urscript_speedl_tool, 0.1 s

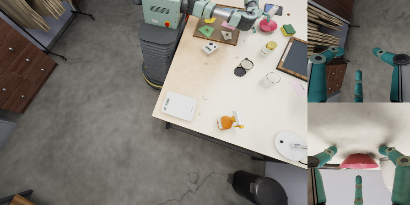R 810 838 971, 67 73 -12, 52 -34 79, 102, tips 0 -62 147, 52 28 147, -48 27 147. L -394 736 1525, -60 61 52, 80 40 45, 73, tips 0 45 146, 39 -22 146, -39 -22 146. Base. Camera 1625, -7 94 34, 100 8 0

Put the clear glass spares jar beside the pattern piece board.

speedl(in_tool([-0.049, 0.025, -0.088, 0.00, 0.00, 0.00]), a=5) # right
rq_move(106) # right
set_thumb([0.000, 0.068, -0.001]) # right
set_index([-0.072, -0.033, 0.000]) # right
set_middle([0.055, -0.030, 0.000]) # right
speedl(in_tool([0.000, 0.000, 0.000, 0.00, 0.00, 0.00]), a=5) # left
rq_move(123) # left
set_thumb([0.000, 0.000, 0.000]) # left
set_index([0.000, 0.000, 0.000]) # left
set_middle([0.000, 0.000, 0.000]) # left
set_base([0.000, 0.000, 0.00])
